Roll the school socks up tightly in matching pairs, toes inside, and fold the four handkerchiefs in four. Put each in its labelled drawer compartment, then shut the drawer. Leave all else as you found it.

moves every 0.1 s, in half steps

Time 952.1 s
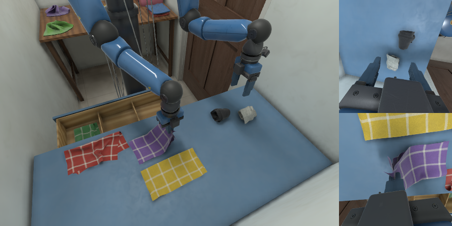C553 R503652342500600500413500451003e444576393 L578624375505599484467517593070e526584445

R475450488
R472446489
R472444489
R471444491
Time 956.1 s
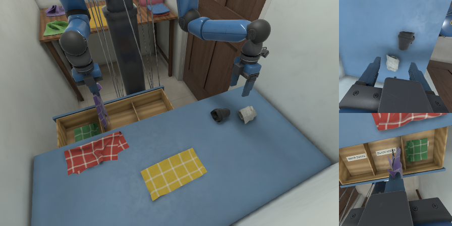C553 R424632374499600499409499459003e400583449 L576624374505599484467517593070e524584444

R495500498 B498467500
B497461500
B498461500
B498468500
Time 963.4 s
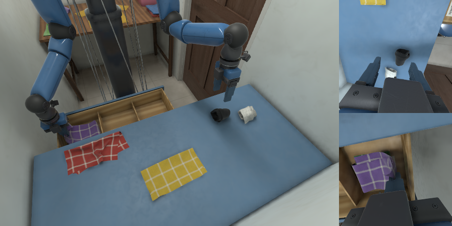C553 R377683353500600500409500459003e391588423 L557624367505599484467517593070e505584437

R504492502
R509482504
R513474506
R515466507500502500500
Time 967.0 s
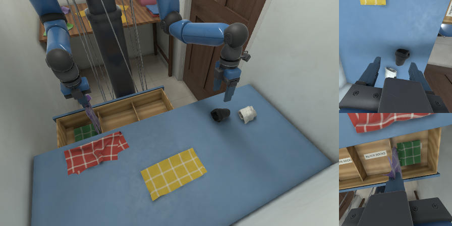C553 R411643368500600500408500460003e377584440 L557624367505599484467517593070e505584437

R500500500
hold
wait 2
R496504498
R493508497
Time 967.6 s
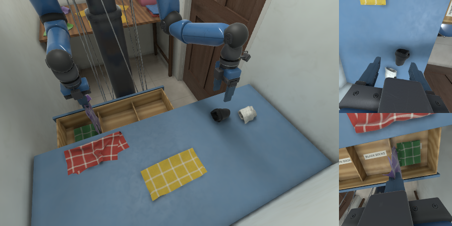C553 R411644367500600501408500460003e377584440 L557624367505599484467517593070e505584437

R488512497498500499500
R485516495
R481518494
R478518490
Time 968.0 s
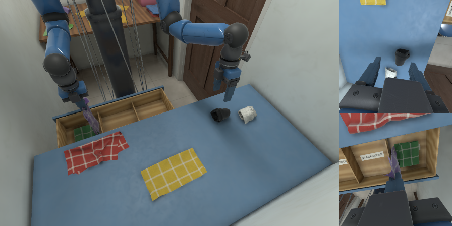C553 R407648366500600500408500460003e379584441 L557624367505599484467517593070e505584437

R476516489
R476514489
R476514489
R475512488
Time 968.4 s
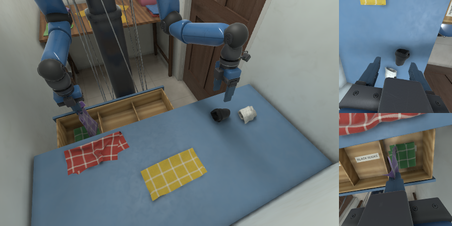C553 R402651364500600500408500460003e382584441 L557624367505599484467517593070e505584437

R475512488
R475512488
R476512489
R480510491
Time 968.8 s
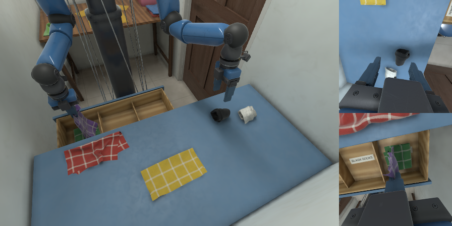C553 R396654361500600500408500460003e386584440 L557624367505599484467517593070e505584437

R484506493
R487504494
hold
hold
R500500500
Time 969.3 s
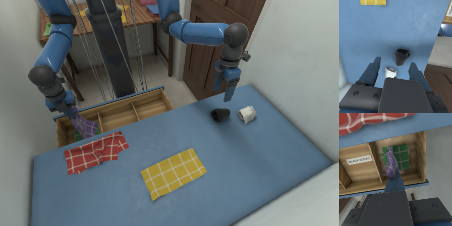C553 R394655360500600500408500460003e387585439 L557624367505599484467517593070e505584437

hold
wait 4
R496504500
R490508498
R485514493
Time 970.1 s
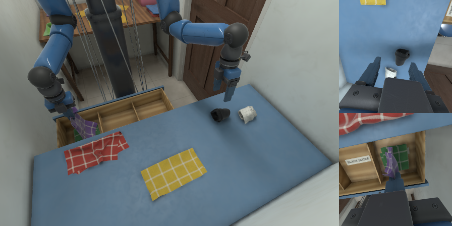C553 R393656360500600500408500460003e387585439 L557624367505599484467517593070e505584437

R482518492
R480522491
R480524491
R478526490
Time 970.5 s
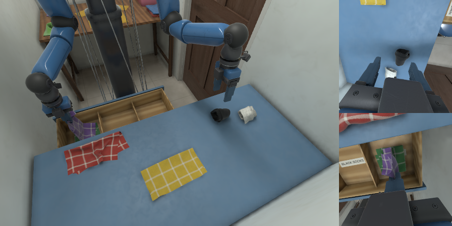C553 R388662358500600500408500460003e389586436 L557624367505599484467517593070e505584437

R478526490500500500500
R480528491
R482528492
R481528494
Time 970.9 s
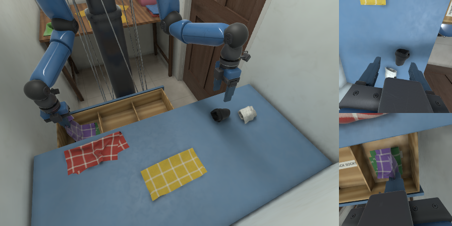C553 R384668356500600500408500460003e391586432 L557624367505599484467517593070e505584437

R482528492
R482528492
R483530494
R484530493
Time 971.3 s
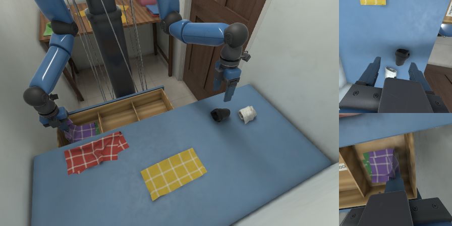C553 R380674354500600500408500460003e391587428 L557624367505599484467517593070e505584437

R484528493
R485526493
R485524493
R489520495
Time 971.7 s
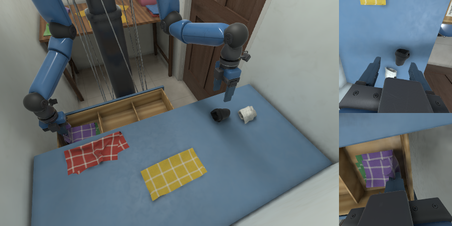C553 R377680353500600500408500460003e391588424 L557624367505599484467517593070e505584437

R493514497
hold
hold
hold
R505500504
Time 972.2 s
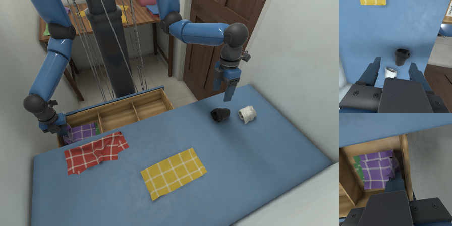C553 R376682352500600500408500460003e391588422 L557624367505599484467517593070e505584437

R512502508
R517504510
R521504512
R525508513500498500500
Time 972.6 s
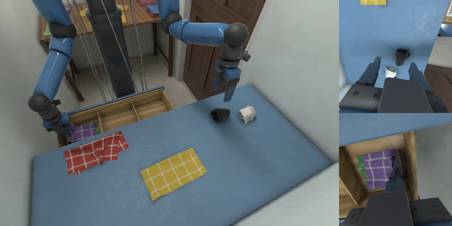C553 R379683354500600500408500460003e391588425 L557624367505599484467517593070e505584437

R525514513
R525518513
R524520511
R522524510
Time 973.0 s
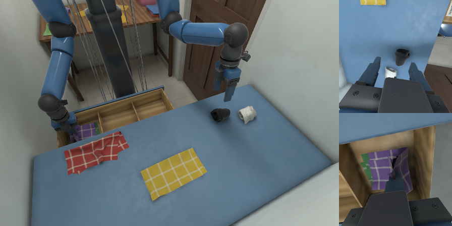C553 R385687357500600500409500459003e390588426 L557624367505599484467517593070e505584437

R520524509
R520524509
R518526508
R516528507
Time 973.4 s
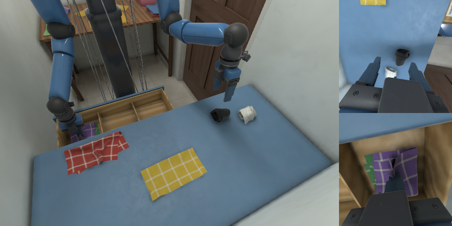C553 R389692359500600500409500459003e389588424 L557624367505599484467517593070e505584437

R515528507
R513526506
R509524504
R505518502
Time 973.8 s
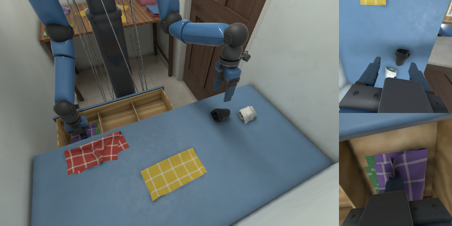C553 R392699360500600500409500459003e389588421 L557624367505599484467517593070e505584437

R502512501
R502510501
hold
hold
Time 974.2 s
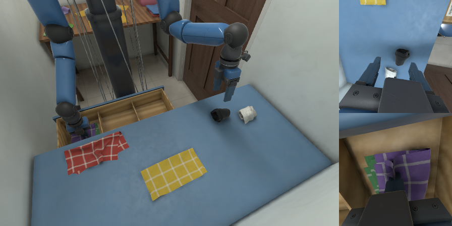C553 R393701361500600500409500459003e389588419 L557624368505599484467517593070e505584437

hold
hold
R499498502500500500511
hold
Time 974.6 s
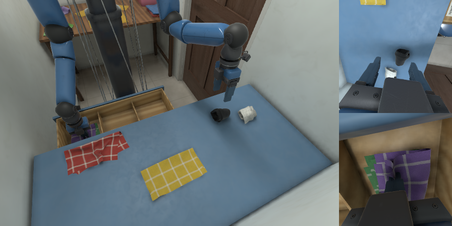C553 R393701360500600500409500459003e389588420 L557624367505599484467517593070e505584437

hold
R500502500
hold
hold
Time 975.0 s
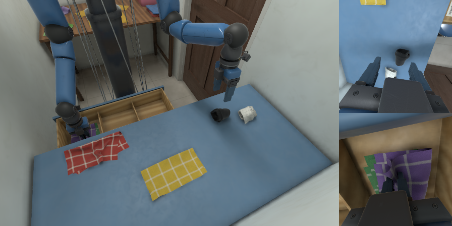C553 R393701360500600500409500459014e389588419 L557624367505599484467517593070e505584437

R500498500500500500511
R505498502
R511500505500500500511
R511500505
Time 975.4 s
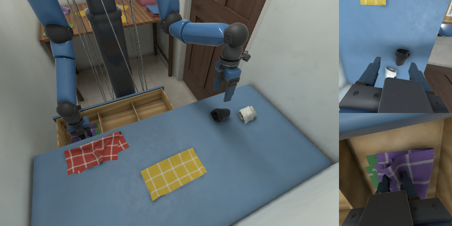C553 R394701361500600500409500459036e389588420 L557624367505599484467517593070e505584437

R511500505500500500510
R511500505
R511500505
R511500505
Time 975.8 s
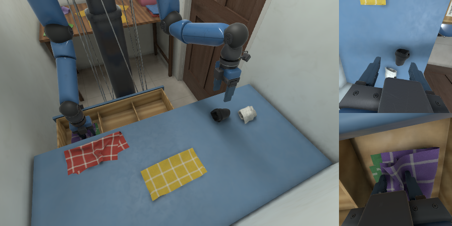C553 R396701362500600500409500459046e388588420 L557624367505599484467517593070e505584437

R509500504
R505500502
hold
hold
hold
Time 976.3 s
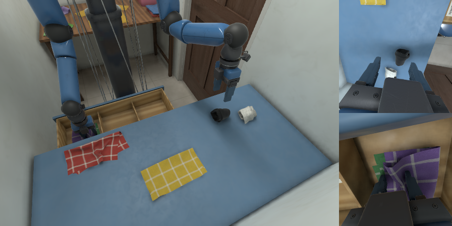C553 R398701363500600500409500459046e388588421 L557624367505599484467517593070e505584437

R500488500
R500474500
R499460502501502498500
R499450502
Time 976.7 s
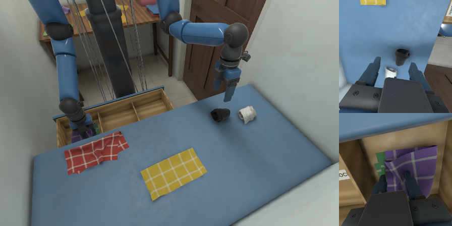C553 R397696363500600500409500459046e388588425 L557624367505599484467517593070e505584437

R500440500
R498434499
R496434498
R495436498
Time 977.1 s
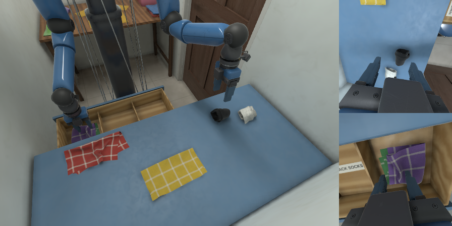C553 R397682362501600500408501460046e386586433 L557624367505599484467517593070e505584437

R494440495
R493446497
R495458498
R496470498
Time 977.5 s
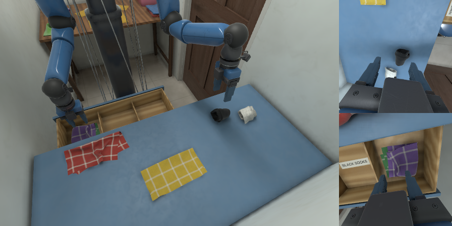C553 R396670362501600500408501460046e386585437 L557624367505599484467517593070e505584437

R498484499
hold
hold
R497512501
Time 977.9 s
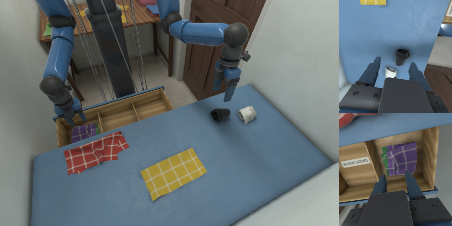C553 R396668362501600500408501460046e386585437 L557624367505599484467517593070e505584437

R496524505500500500496
R494536508
R493546510497500501492
R492556512
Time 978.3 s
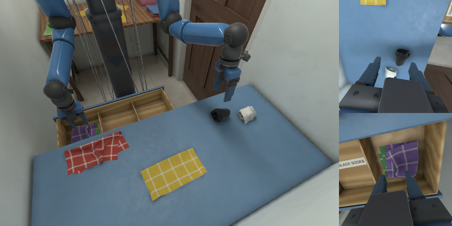C553 R394676363500600500408500460046e387586437 L557624367505599484467517593070e505584437

R493562510500500500490
R495564506
R497562501
R499558502
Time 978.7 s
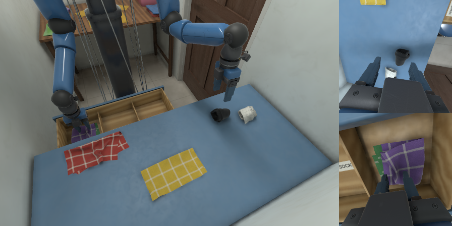C553 R393690365500600500408500460036e388587431 L557624367505599484467517593070e505584437

R500550500
R500538500
R500526500
R500514500
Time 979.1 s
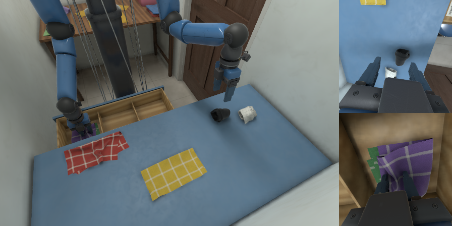C553 R393699365500600500408500460036e388588425 L557624367505599484467517593070e505584437

hold
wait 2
R500498500500500500491
hold
hold
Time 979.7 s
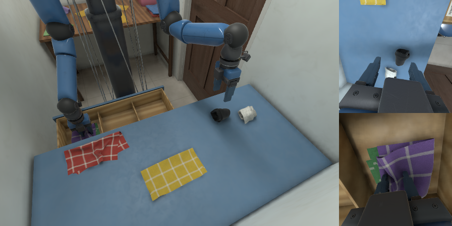C553 R393700365500600500408500460035e388588424 L557624367505599484467517593070e505584437

hold
R500500500500500500490
R498500499
R495500498500500500492
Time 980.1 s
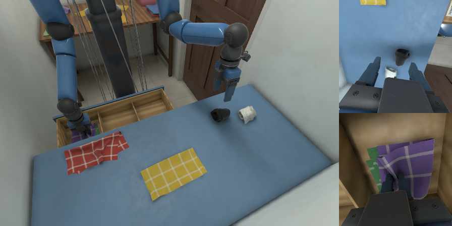C553 R393700365500600500408500460017e388588424 L557624367505599484467517593070e505584437

R493500497500500500492
R493500497500500500495
R493500497
R493500497
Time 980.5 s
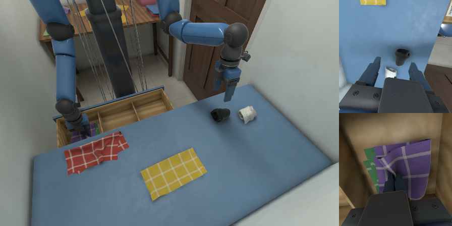C553 R392700364500600500408500460006e389588424 L557624367505599484467517593070e505584437

hold
hold
hold
R500494500
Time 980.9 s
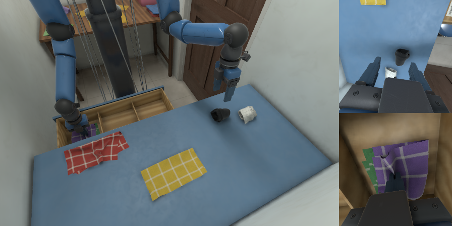C553 R391700364500600500408500460003e389588423 L557624367505599484467517593070e505584437

R499488502
R501482503
R501478503499500502500
R501474503
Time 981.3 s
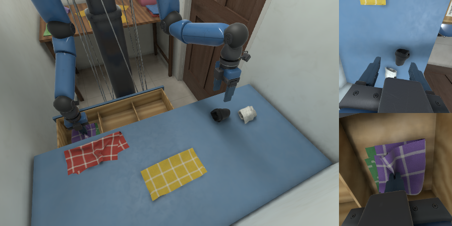C553 R391695364499600500408499460003e389587427 L557624367505599484467517593070e505584437

R501470503
R500472504
R501476503
R499482502
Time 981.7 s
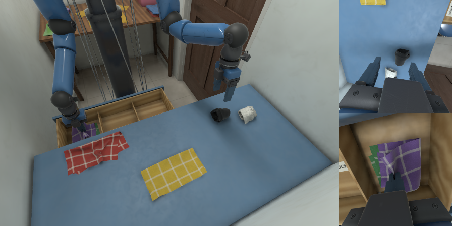C553 R391689365499600499408499460003e388587431 L557624367505599484467517593070e505584437

R499488502
R500494500
hold
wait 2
R504500502
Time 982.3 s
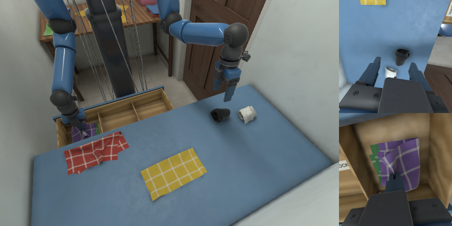C553 R391688365499600500408499460003e388586432 L557624367505599484467517593070e505584437

R509500504
R513504506
R515506507
R516508507501500498500
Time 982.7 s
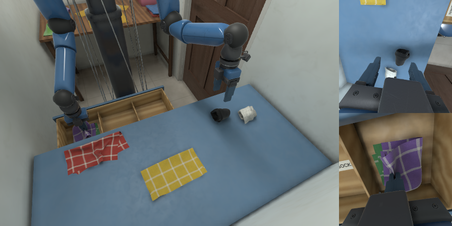C553 R394689366499600500408499460003e387586433 L557624367505599484467517593070e505584437

R518510508
R519512506
R517514506
R515518507
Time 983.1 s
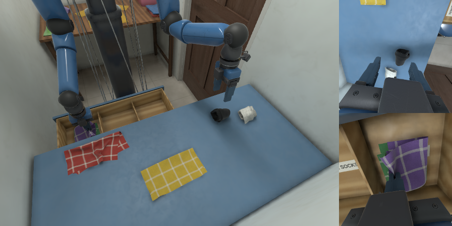C553 R398692367500600500409500460003e386587431 L557624367505599484467517593070e505584437

R511520505
R507520503
R502520501
R498520499
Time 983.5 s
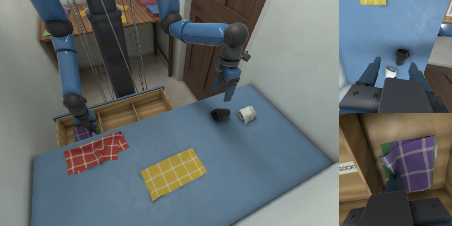C553 R400697368500600500408500460003e386587428 L557624367505599484467517593070e505584437

R496518498
R496514498
R496510498
hold
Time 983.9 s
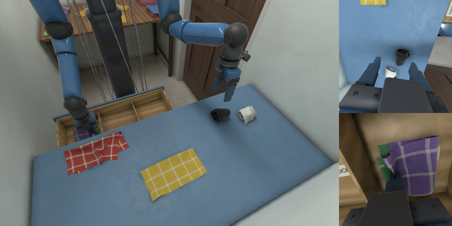C553 R399700368500600500408500460003e387588426 L557624367505599484467517593070e505584437

hold
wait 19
R500502500500500500510
hold
R498500499
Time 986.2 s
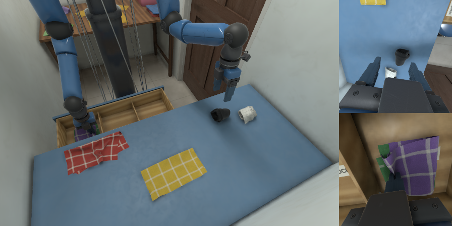C553 R399700368500600500408500460003e387588426 L557624367505599484467517593070e505584437

hold
hold
hold
R500500500500500500505
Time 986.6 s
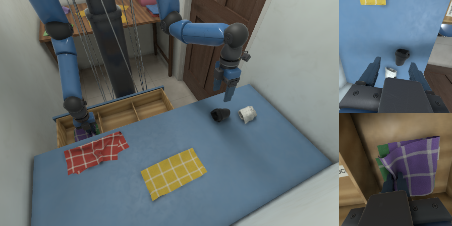C553 R399700367500600500408500460018e387588425 L557624367505599484467517593070e505584437

R496500500
R493500497500500500505
R493500497
R493502497500500500505
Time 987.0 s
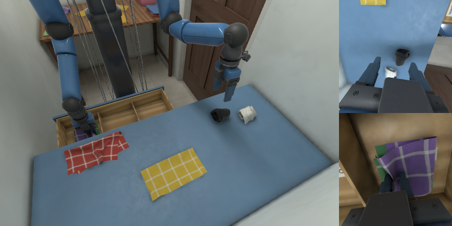C553 R398700367500600500408500460023e387588425 L557624367505599484467517593070e505584437

R495502498
R495500498
R494502499
R495502498
